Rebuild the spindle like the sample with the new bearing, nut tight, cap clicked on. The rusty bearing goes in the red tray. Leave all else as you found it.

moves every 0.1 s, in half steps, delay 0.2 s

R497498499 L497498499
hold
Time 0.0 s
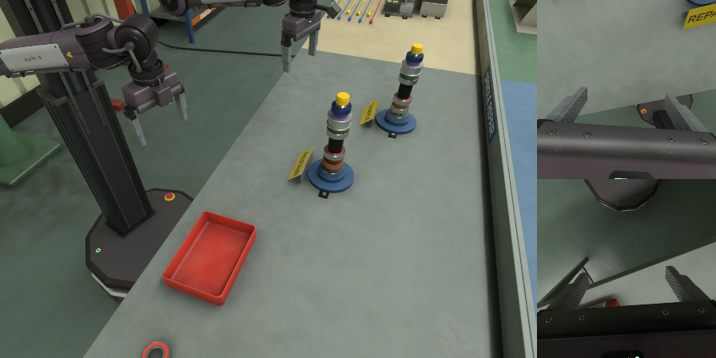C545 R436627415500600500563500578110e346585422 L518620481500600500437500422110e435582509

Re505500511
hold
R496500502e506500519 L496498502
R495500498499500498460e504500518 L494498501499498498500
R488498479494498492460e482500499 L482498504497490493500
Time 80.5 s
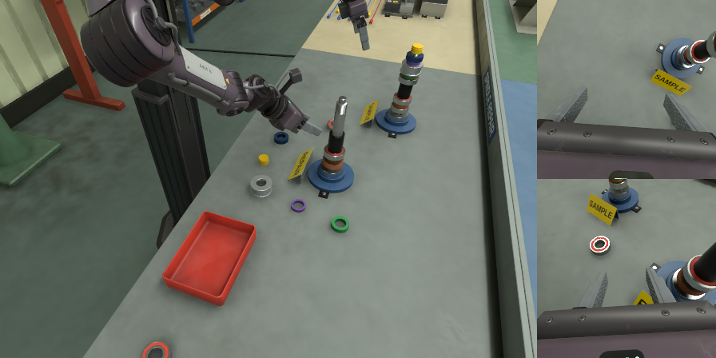C545 R526643438570564531540499409055e449551364 L568619514534594501502500400110e466583529

R482470414e432458468
R490472422
R514482451
R541494483
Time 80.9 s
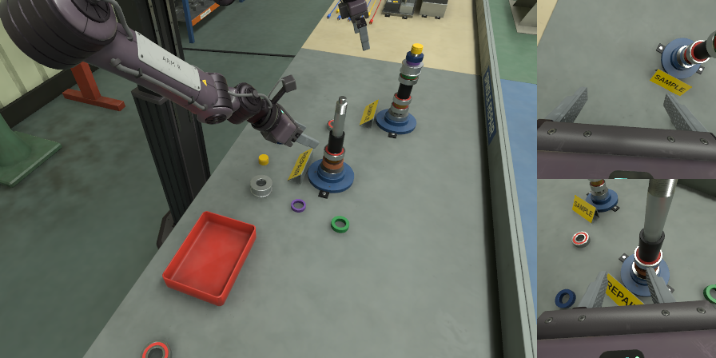C545 R521636417570564531541500409055e436539354 L568619514534594501502500400110e466583529

R563504513
R573510529
R556514527
R532516519500500500460
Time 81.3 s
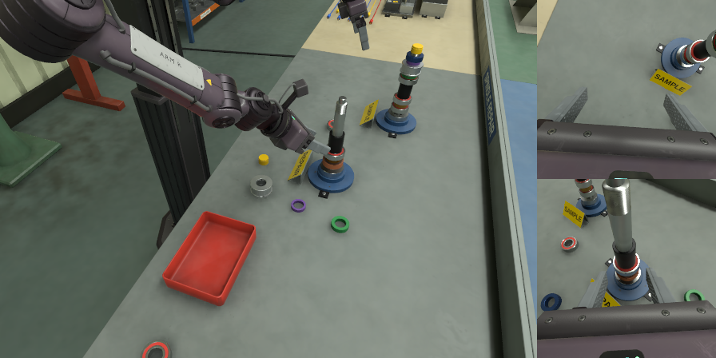C545 R529634412570564531541500409055e438538354 L568619514534594501502500400110e466583529

R513510509500500500460
R501502504500500500460
hold
hold
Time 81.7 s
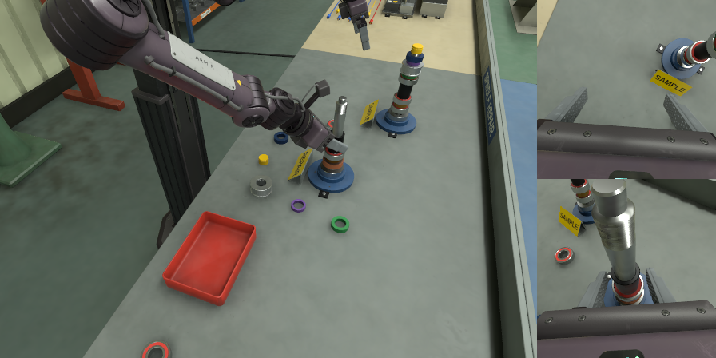C545 R538637416570564531541500409055e446542357 L568619514534594501502500400110e466583529

R500498500500500500460
R500498500500500500466
hold
hold
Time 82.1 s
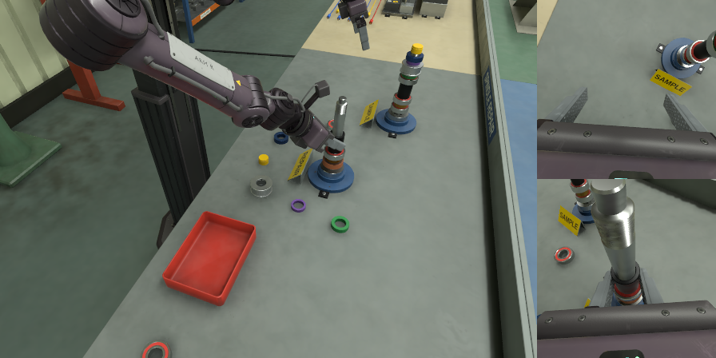C545 R538637416570564531541500409034e446542357 L568619514534594501502500400110e466583529

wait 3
R500476500
R500450500
R500424500
R500406500
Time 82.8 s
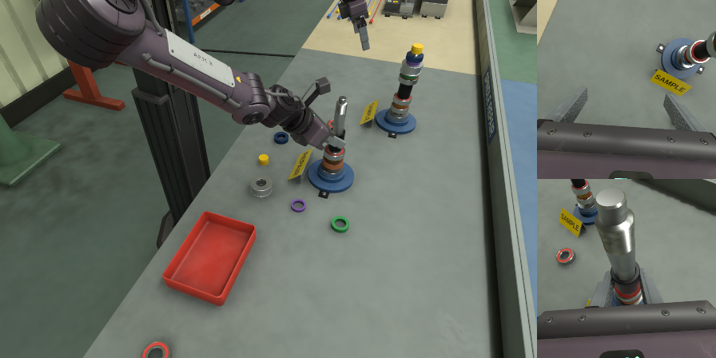C545 R538634416570565531541500409035e446541357 L568619514534594501502500400110e466583529

R500398500e480446478
R500398500
R500400500
R498406500
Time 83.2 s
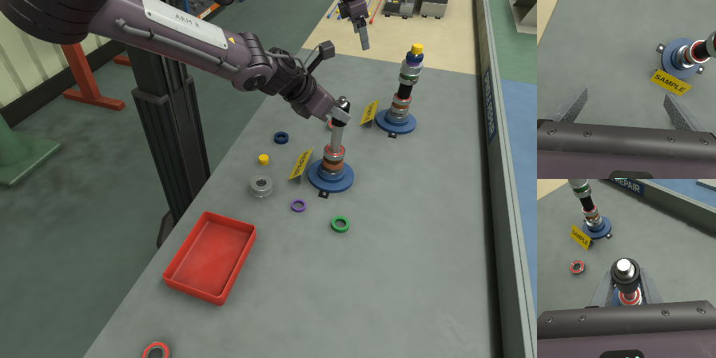C545 R538614416570564531541500409034e441531352 L568619514534594501502500400110e466583529

R486426503
R470452505
R446486508
R424516511
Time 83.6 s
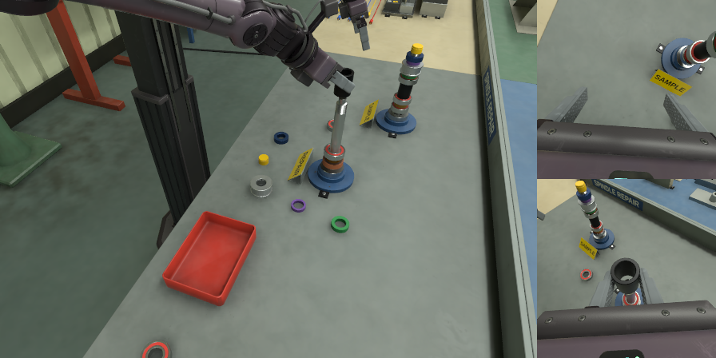C545 R536597416570564531541500409034e435522349 L568619514534594501502500400110e466583529

R421546512
R426568509e473520507
R430578510
R434578509
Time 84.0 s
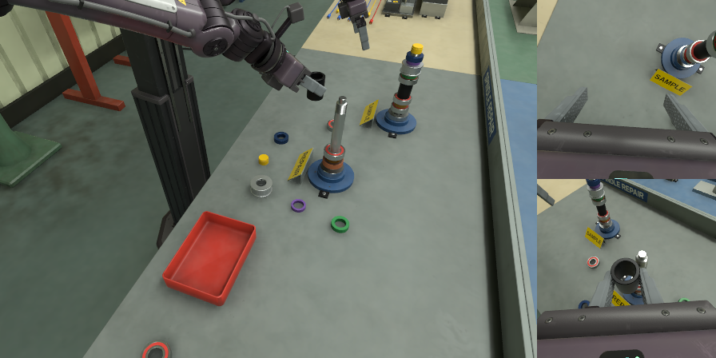C545 R521603418570564531541500409034e424523349 L568619514534594501502500400110e466583529

R434578509
R432578509e483538513
R430578510e485540514
R430576510
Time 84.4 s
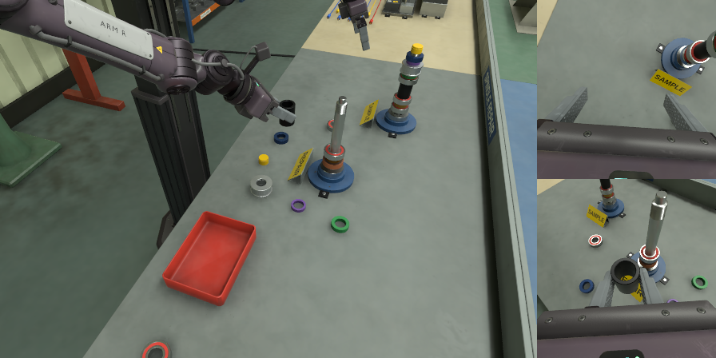C545 R506621419570564531541500409034e420529351 L568619514534594501502500400110e466583529

R432576509
R434578509e490544519
R432578509e487548524
R434576509
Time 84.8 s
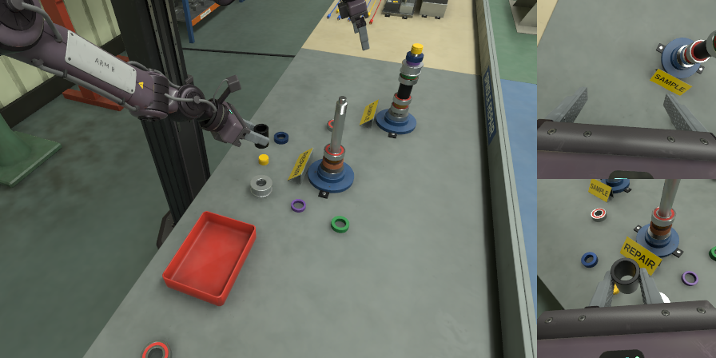C545 R491639421570564531541500409034e418537354 L568619514534594501502500400110e466583529

R442568509
R452558508
R472544505
R490530502500502500521
